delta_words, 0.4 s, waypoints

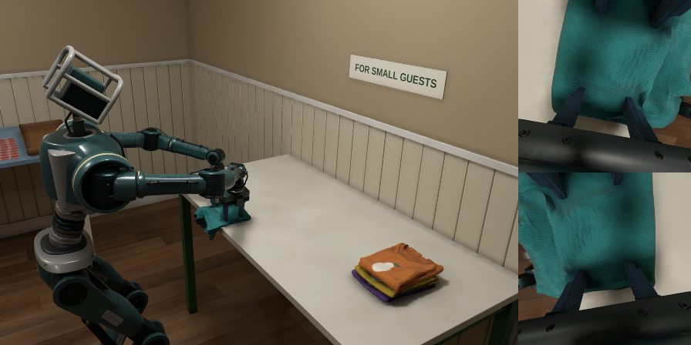R -105 851 1609, -9 99 14, 85 0 52, 57. L -161 852 1711, 8 99 -13, -86 0 -52, 57. Base. Camera 874, 0 38 92, 100 0 0

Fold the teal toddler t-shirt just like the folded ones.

R right 22 down 2 away 15 ccw 2 open 1 L right 19 down 3 away 13 ccw 2 open 1 B500500500
